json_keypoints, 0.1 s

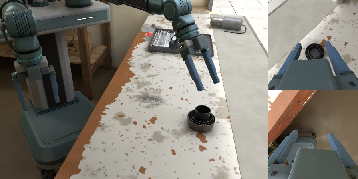R 620 -197 797, -1 0 -100, -11 -99 0, 80. L 872 232 849, 63 4 -78, 8 -100 1, 62. Camera 1272 -290 1217, -71 46 -53, 55 84 0
{"right": {"points": [620.7, -197.8, 916.7, 625.1, -147.6, 796.9, 614.5, -247.1, 796.6]}, "left": {"points": [796.5, 226.6, 942.7, 874.9, 191.2, 849.6, 868.6, 272.6, 849.2]}}

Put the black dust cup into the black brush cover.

{"done": true}
